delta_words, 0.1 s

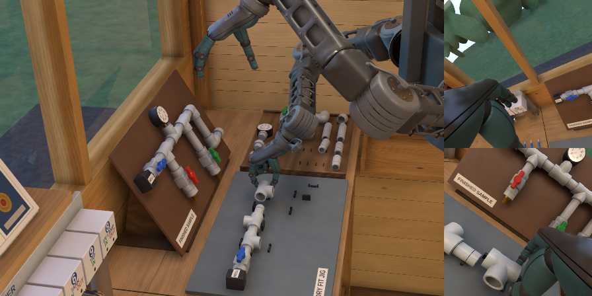R 70 1039 1704, 0 100 -1, -98 0 22, 17, tips 16 24 124, 15 68 125, 7 45 62, -10 43 56. L -16 554 1398, 0 100 0, 100 0 10, 96, tips 15 12 123, 21 -106 124, 4 -106 125, -13 -107 122. Base. Camera 1107, -2 47 88, 100 5 0

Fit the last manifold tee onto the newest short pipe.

R down 10 tipaway 1 close 15t502516496i502485495m500500500r500500500 L right 0 B500500500
